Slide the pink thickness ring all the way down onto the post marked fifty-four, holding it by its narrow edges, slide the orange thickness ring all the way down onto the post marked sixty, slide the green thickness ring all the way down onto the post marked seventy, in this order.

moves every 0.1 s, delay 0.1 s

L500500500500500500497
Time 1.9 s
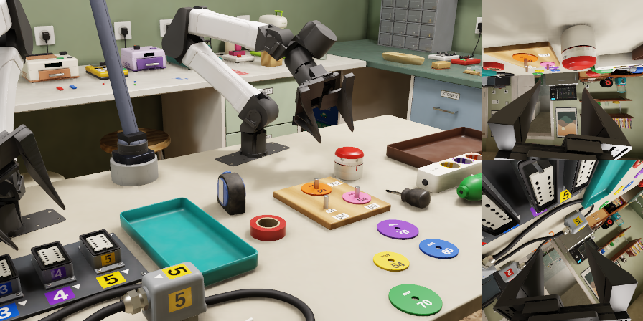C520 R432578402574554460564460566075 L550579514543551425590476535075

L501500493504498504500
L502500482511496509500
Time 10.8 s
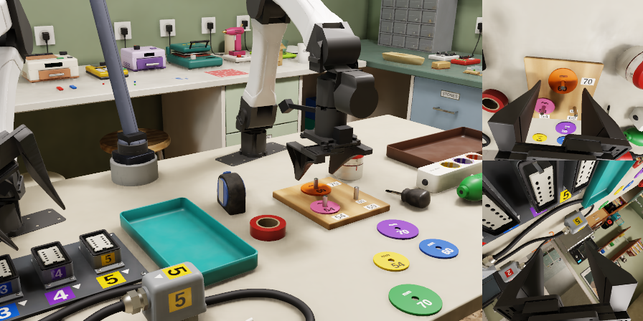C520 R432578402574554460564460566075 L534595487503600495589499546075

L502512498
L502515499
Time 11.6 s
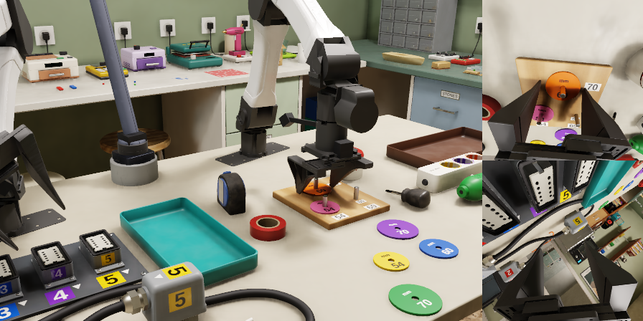C520 R432578402574554460564460566075 L535602486504600494589499546075

L500503501501500500493
hold
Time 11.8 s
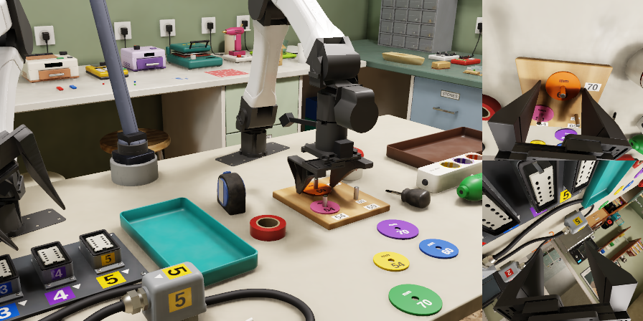C520 R432578402574554460564460566075 L535602486504600494589499546075

L501503501500499500493
hold
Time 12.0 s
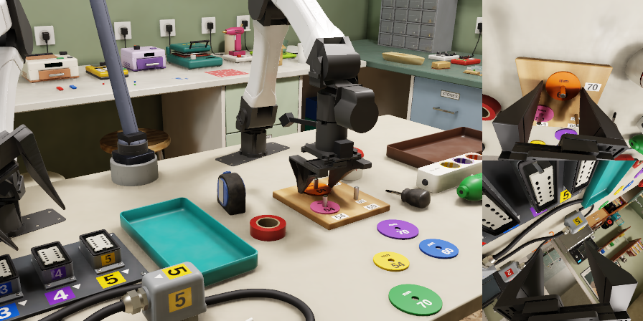C520 R432578402574554460564460566075 L535602486504600494589499546068

L500503501500500500493
hold
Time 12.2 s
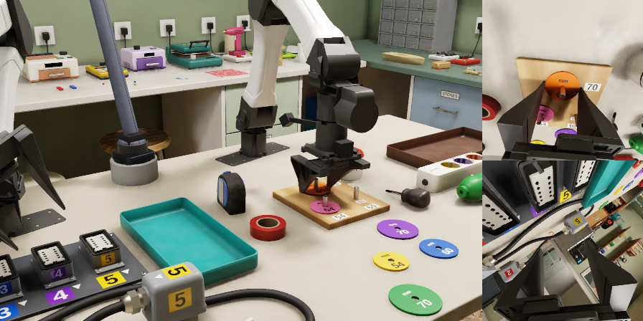C520 R432578402574554460564460566075 L535602486504600494589500546061

hold
hold
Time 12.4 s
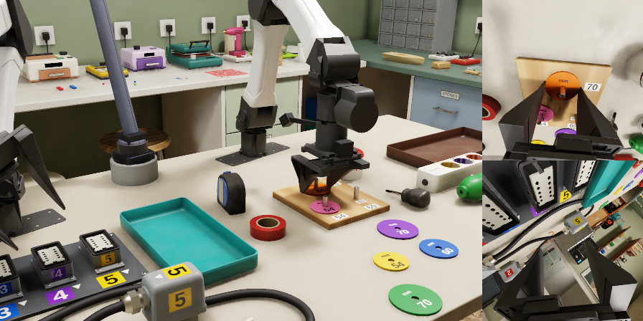C520 R432578402574554460564460566075 L535602486504600494589500546059

L500499501501500500493
L500490500501500500504
